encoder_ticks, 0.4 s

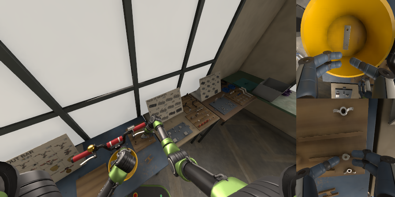R joints -19 23 58 39 -91 76, 537 5 796, 0 0 -100, 50 -87 0, 26, tips 0 -22 129, 12 21 131, -12 21 131. L joints -34 -27 135 -35 -88 -121, 306 144 929, 0 0 -100, 86 50 0, 16, tips 0 17 130, 12 -16 131, -12 -16 131. Torso joints 693. Base. Camera 114 1 1703, 72 1 -69, 1 -100 0
1836,2314,2713,2491,1015,2913,26,0,-22,129,12,21,131,-12,21,131,1657,1738,3585,1646,1043,675,16,0,17,130,12,-16,131,-12,-16,131,693,0,0,2048

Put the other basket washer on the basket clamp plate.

1837,2315,2710,2490,1017,2911,17,0,-18,130,12,17,131,-12,16,131,1657,1739,3584,1646,1041,674,16,0,17,130,12,-16,131,-12,-16,131,693,0,0,2048
